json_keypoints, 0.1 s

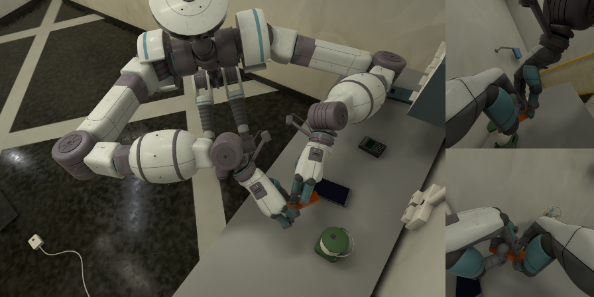R 733 180 144, -2 51 -86, 99 12 5, 24, tips 22 36 153, 29 80 154, 6 80 154. L 725 197 163, 44 -34 -83, -79 29 -54, 0, tips 30 -54 100, 26 -59 154, 8 -54 93. Camera 990 74 875, -56 -7 -83, 11 98 -16
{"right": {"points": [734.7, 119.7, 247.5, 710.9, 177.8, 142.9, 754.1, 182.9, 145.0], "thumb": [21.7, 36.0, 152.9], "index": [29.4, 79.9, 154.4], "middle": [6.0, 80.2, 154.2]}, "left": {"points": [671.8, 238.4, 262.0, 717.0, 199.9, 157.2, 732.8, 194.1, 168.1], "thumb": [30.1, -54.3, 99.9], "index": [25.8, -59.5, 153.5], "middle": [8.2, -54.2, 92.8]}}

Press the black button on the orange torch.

{"right": {"points": [752.3, 106.6, 238.8, 733.5, 162.0, 133.0, 762.0, 166.9, 134.5], "thumb": [25.6, 71.0, 140.0], "index": [29.1, 57.0, 146.2], "middle": [5.8, 68.9, 149.8]}, "left": {"points": [679.8, 238.8, 277.4, 725.7, 202.5, 172.2, 741.7, 197.0, 183.0], "thumb": [30.1, -54.4, 100.0], "index": [25.7, -57.4, 152.8], "middle": [8.2, -54.1, 92.7]}}
